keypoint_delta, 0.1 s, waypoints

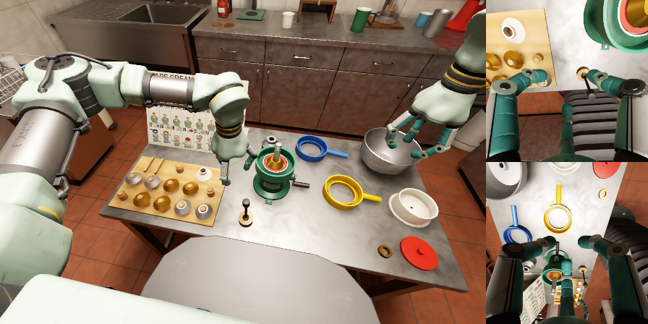R 383 341 336, 0 100 0, -61 0 -79, 38, tips 0 -27 147, 23 13 147, -23 13 146. L -32 465 358, 0 100 0, 97 -1 24, 66, tips 0 41 147, 35 -20 146, -36 -21 147. Base. Head 11 50. Camera 1411, 0 77 64, 100 0 0

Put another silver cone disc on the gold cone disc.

R500500500500500500500500500t500499500i500500500m500500500 L414598456499499482503499515t500500500i501500500m500500500 B500500499 E499500
